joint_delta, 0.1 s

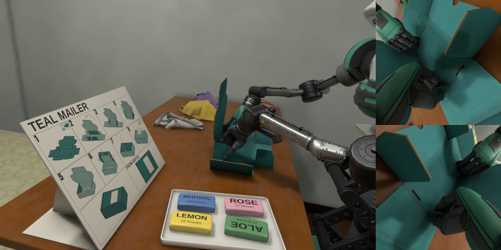R joints 48 42 -52 99 62 -56 -61, 548 -112 25, 49 -12 -86, -1 99 -15, 0, tips 16 40 123, 21 54 124, 4 54 125, -12 53 121, -28 52 110. L joints 44 40 -47 99 61 -59 -63, 546 115 25, 49 12 -86, 2 99 15, 0, tips 15 -41 123, 21 -54 124, 4 -54 124, -12 -52 121, -28 -53 109. Torso joints 234. Base. Camera 478 1004 434, 23 -92 -32, -96 -26 5

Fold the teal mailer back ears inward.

R505493498485506495494500t503521491i499487495m500495497r500499500l500501500 L506493498486504493499500t501492497i500506498m500501500r500501500l500500500 B500500500
